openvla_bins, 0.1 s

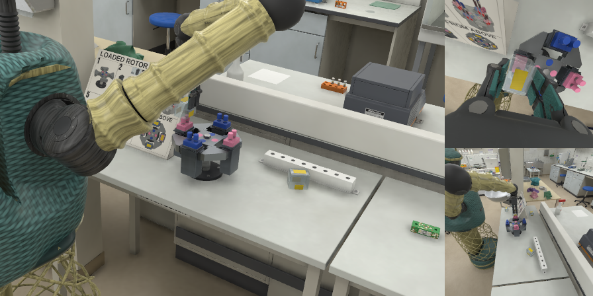R -116 -153 1674, -7 88 47, 86 29 -41, 46. Base. Camera 881, 7 -88 -46

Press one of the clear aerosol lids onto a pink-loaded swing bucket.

127 134 131 128 128 128 86 128 128 128
